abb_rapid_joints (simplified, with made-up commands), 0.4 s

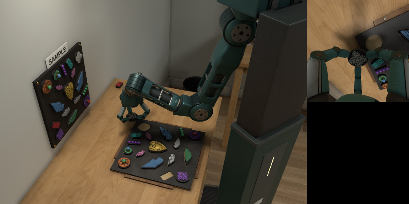R joints -57 9 112 -42 -101 -124, 342 259 54, 6 0 -100, -97 25 -6, 45, tips 0 -32 140, 26 15 137, -26 15 136. Torso joints 670. Base. Camera -556 720 906, 67 -42 -61, -54 -84 0
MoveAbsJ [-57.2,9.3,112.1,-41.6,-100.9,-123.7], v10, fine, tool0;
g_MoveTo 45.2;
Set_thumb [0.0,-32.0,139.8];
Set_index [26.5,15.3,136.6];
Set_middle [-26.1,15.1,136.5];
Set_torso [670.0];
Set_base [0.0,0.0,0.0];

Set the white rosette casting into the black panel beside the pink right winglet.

MoveAbsJ [-59.9,0.7,118.6,-42.4,-101.4,-120.7], v150, fine, tool0;
g_MoveTo 30.3;
Set_thumb [0.0,-26.0,136.8];
Set_index [21.5,11.3,134.6];
Set_middle [-21.1,11.1,134.5];
Set_base [0.3,0.0,0.0];
